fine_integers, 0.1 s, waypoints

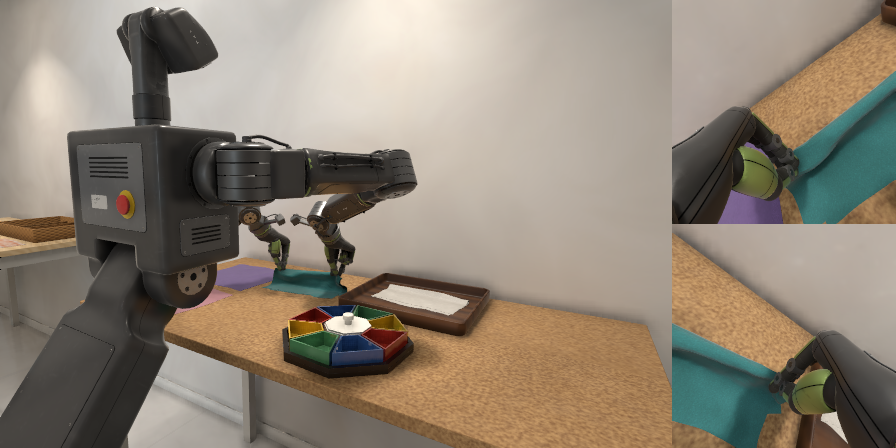R 554 -73 65, 6 6 -100, 100 2 6, 0, tips 13 51 120, 22 43 123, 6 58 125, -10 43 56, -22 42 51. L 538 121 60, 5 -7 -100, -100 0 -5, 0, tips 17 -37 123, 23 -44 124, 6 -46 125, -10 -43 56, -22 -41 51. Base. Camera -447 -693 386, 84 52 -14, 53 -85 1
55375,-7270,6463,21977,22408,1304,0,1349,5110,12025,2226,4331,12321,588,5773,12468,-1046,4270,5589,-2197,4210,5107,53845,12100,6049,22050,-22127,1309,0,1662,-3732,12288,2250,-4435,12364,583,-4590,12490,-1011,-4280,5570,-2180,-4147,5070,0,0,0

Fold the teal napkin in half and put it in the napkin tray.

56823,-7274,4078,22016,22370,1134,0,1994,7407,10649,1782,3102,11635,538,4376,11727,-1068,4303,5568,-2156,4206,5104,55398,12139,3911,22027,-22091,1251,0,1976,-6825,10753,1859,-3207,11649,389,-2962,11424,-1024,-4304,5534,-2107,-4062,5149,11,-25,-2
